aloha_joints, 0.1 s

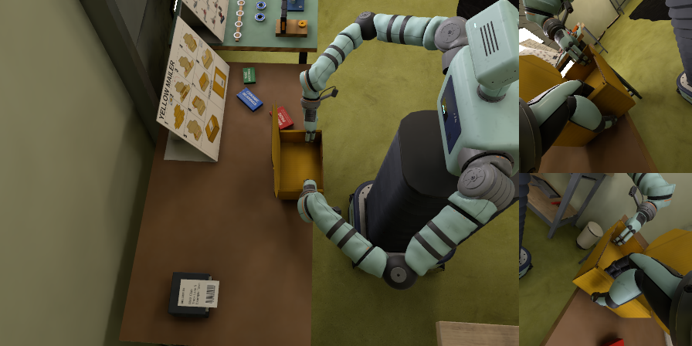R joints 57 47 -55 96 105 -68 -16, 474 -81 868, 0 0 -100, 10 99 0, 26, tips 13 20 104, 18 59 105, 4 58 105. L joints 46 49 -44 94 110 -72 -28, 476 138 845, 1 -5 -100, -10 99 -5, 16, tips 13 -28 103, 17 -55 104, 3 -57 105. Torso joints 253. Base. Camera 564 685 2183, 6 -42 -90, -100 -4 -4
[0.802, 0.850, -0.775, 1.639, 1.915, -1.265, -0.485, 0.20, 0.013, -0.028, 0.103, 0.017, -0.055, 0.104, 0.003, -0.057, 0.105, 0.993, 0.812, -0.962, 1.682, 1.840, -1.193, -0.274, 0.32, 0.013, 0.020, 0.104, 0.018, 0.059, 0.105, 0.004, 0.058, 0.105, 0.253, 0.000, 0.000, 0.000]

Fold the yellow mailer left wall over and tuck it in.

[0.768, 0.851, -0.736, 1.627, 1.966, -1.249, -0.562, 0.00, 0.015, -0.051, 0.093, 0.017, -0.037, 0.098, 0.003, -0.047, 0.102, 0.992, 0.815, -0.965, 1.693, 1.829, -1.187, -0.255, 0.33, 0.013, 0.020, 0.105, 0.018, 0.058, 0.105, 0.004, 0.058, 0.105, 0.253, 0.000, 0.000, 0.000]
